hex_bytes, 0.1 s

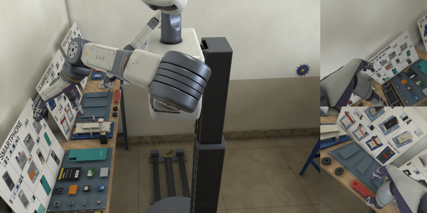R -266 834 1463, -1 100 0, -98 -1 -18, 51, tips 15 14 124, 24 79 125, 6 80 125, -10 40 66, -21 39 60. L -302 503 736, 0 100 0, 100 0 2, 96, tips 15 12 123, 21 -106 124, 4 -106 125, -13 -107 122, -28 -104 102. Base. Camera 902, -1 55 84, 100 2 0

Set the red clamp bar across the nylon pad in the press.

7EB7F387880980C84E775800800800800800800800800800800800800800800800800800800800800800000800800800800800800800800800800800800800800800800800800
